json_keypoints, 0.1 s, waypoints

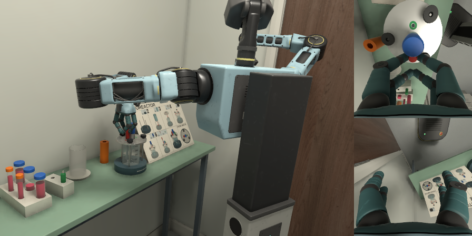R 367 -301 411, 0 0 -100, 0 100 0, 112, tips 19 -66 131, 19 66 131, -19 66 131, -19 -66 131. L 425 287 195, 0 0 -100, -89 -45 0, 10, tips 19 13 130, 19 -14 131, -19 -5 127, -19 6 127. Base. Camera -627 680 546, 82 -51 -24, -51 -86 8
{"right": {"points": [366.7, -301.2, 530.7, 366.4, -367.0, 410.6, 366.6, -235.3, 410.7], "thumb": [18.6, -65.8, 131.2], "index": [18.6, 65.7, 131.2], "middle": [-18.6, 65.7, 131.2], "ring": [-18.6, -65.7, 131.2]}, "left": {"points": [425.6, 286.7, 315.0, 411.7, 280.4, 195.0, 438.8, 294.2, 194.9], "thumb": [18.7, 12.7, 130.0], "index": [18.6, -13.9, 130.6], "middle": [-18.6, -4.5, 127.1], "ring": [-18.6, 6.2, 127.1]}, "base": [0.0, 0.0, 0.000]}

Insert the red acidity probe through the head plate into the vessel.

{"right": {"points": [366.2, -300.9, 530.9, 366.0, -366.6, 410.8, 366.2, -234.9, 410.9]}, "left": {"points": [424.8, 286.8, 308.4, 416.1, 282.2, 188.4, 433.9, 291.4, 188.5], "thumb": [18.7, -2.3, 123.1], "index": [18.6, 11.1, 117.6], "middle": [-18.6, 9.5, 119.0], "ring": [-18.6, -7.8, 119.1]}, "base": [0.2, -0.6, -0.001]}
